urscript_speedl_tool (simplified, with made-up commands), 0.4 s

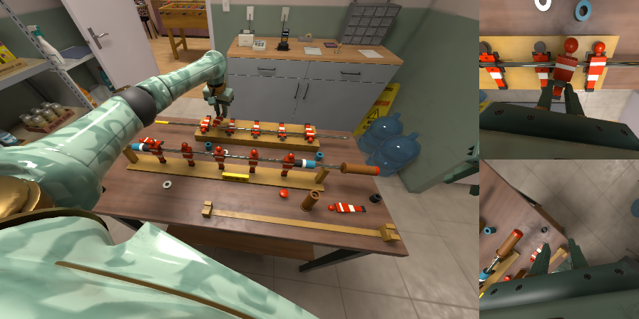R 505 312 186, 13 98 14, 75 0 -66, 35. L -79 414 604, 4 99 14, -93 -2 36, 22. Base. Head 25 50. Camera 523, 0 77 64, 100 0 0

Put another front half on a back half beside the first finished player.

right: speedl(in_tool([0.000, 0.000, 0.000, 0.00, 0.00, 0.00]), a=5)
right: rq_move(173)
left: speedl(in_tool([-0.010, 0.005, 0.038, -0.05, -0.05, -0.49]), a=5)
left: rq_move(222)
set_base([0.000, 0.000, 0.000])
set_head([0.00, 0.00])
